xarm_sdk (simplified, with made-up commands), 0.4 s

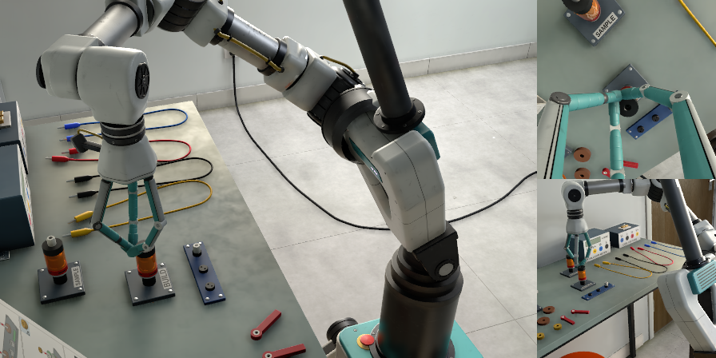R 595 64 79, 1 0 -100, -96 -29 -1, 12, tips 0 -10 196, 5 -7 194, -7 -16 191. Camera 668 879 766, -27 -77 -57, -94 33 0
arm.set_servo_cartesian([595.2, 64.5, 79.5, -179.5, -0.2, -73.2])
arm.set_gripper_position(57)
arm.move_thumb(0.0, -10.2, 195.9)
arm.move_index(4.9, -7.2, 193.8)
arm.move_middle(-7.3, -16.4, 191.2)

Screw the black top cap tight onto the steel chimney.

arm.set_servo_cartesian([585.6, 70.8, 80.6, -179.9, 0.1, -72.4])
arm.set_gripper_position(34)
arm.move_thumb(0.0, -13.7, 195.8)
arm.move_index(13.9, 2.3, 197.4)
arm.move_middle(-10.5, -15.2, 190.4)
